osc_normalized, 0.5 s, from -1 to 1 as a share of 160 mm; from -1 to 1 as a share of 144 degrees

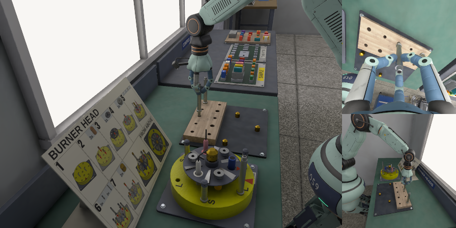R 370 -380 1001, 0 -1 -100, -46 -89 1, 10, tips 0 -13 145, 12 6 145, -10 7 146. Base. Camera 542 529 1448, -5 -86 -51, -99 9 -5

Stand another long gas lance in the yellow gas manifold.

[0.075, 0.237, 0.487, 0.000, 0.000, 0.000, 0.85, 0.000, 0.035, -0.025, -0.037, -0.025, -0.037, 0.043, -0.027, -0.037, 0.000, 0.000, 0.000]
